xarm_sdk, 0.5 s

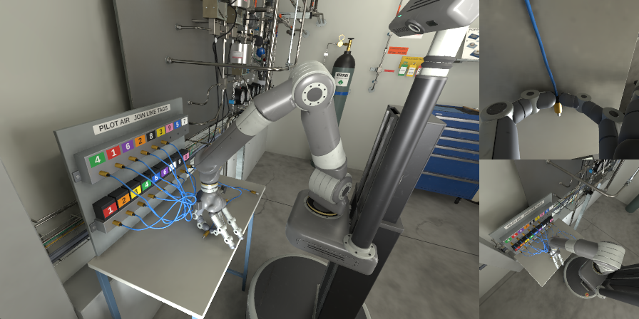R 426 230 736, -10 14 -99, -99 12 11, 5, tips 0 -18 158, 30 123 159, 0 10 160, -30 125 157. Camera 97 750 1353, 36 -82 -45, -90 -43 6
arm.set_servo_cartesian([426.4, 230.2, 736.1, 173.4, 7.2, -97.9])
arm.set_gripper_position(26)
arm.move_thumb(0.0, -17.7, 158.2)
arm.move_index(30.3, 122.7, 158.9)
arm.move_middle(0.0, 10.2, 160.5)
arm.move_ring(-30.3, 124.7, 157.0)

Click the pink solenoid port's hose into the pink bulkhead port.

arm.set_servo_cartesian([425.9, 229.9, 744.2, 173.3, 7.2, -97.9])
arm.set_gripper_position(3)
arm.move_thumb(0.0, -10.1, 154.7)
arm.move_index(30.3, 114.5, 165.0)
arm.move_middle(0.0, -1.3, 155.3)
arm.move_ring(-30.3, 115.4, 164.3)
